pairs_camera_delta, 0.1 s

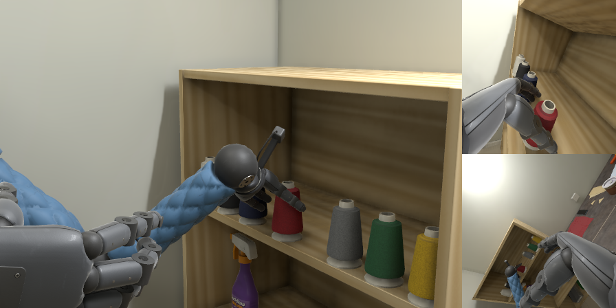R -124 49 437, 2 -19 98, 96 29 4, 96, tips 17 -13 122, 29 106 124, 6 107 125, -18 107 121. L 101 88 1083, 70 52 50, 49 17 -86, 90, tips 16 10 123, 28 -96 125, 6 -97 125, -17 -96 121. Camera 371, 0 -98 -19

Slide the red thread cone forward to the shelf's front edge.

R: position x=+0 y=+0 z=+0 rotation rx=+0.0 ry=+0.0 rz=-0.1 | L: position x=-21 y=-5 z=-13 rotation rx=+0.0 ry=-0.4 rz=-0.4 grip=+2 thumb thumb_x=+0 thumb_y=-2 thumb_z=+1 index index_x=+0 index_y=-4 index_z=+0 middle middle_x=+0 middle_y=-3 middle_z=-1 ring ring_x=-1 ring_y=-4 ring_z=+0
